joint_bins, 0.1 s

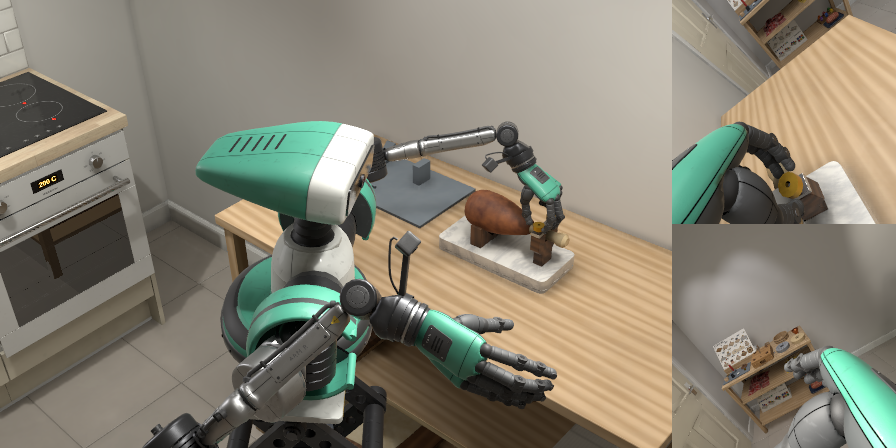R joints 89 123 -33 138 82 -65 119, 346 -398 535, 88 28 -37, 34 -94 8, 96, tips 15 -12 123, 21 106 124, 4 106 125, -13 107 122, -28 104 102. L joints 25 75 -11 89 96 -71 -36, 484 445 158, -1 1 -100, -80 60 1, 30, tips 15 -24 124, 24 -69 125, 6 -69 125, -10 -40 58, -22 -41 52. Torso joints 304. Base. Camera 213 -1267 1325, -10 82 -56, 100 7 -6

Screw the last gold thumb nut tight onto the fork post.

128 128 128 128 128 128 128 255 128 128 128 128 128 128 128 128 128 128 128 128 128 128 128 109 147 132 143 114 150 180 81 128 128 128 128 128 128 128 127 128 128 128 128 128 128 128 128 128 128 128
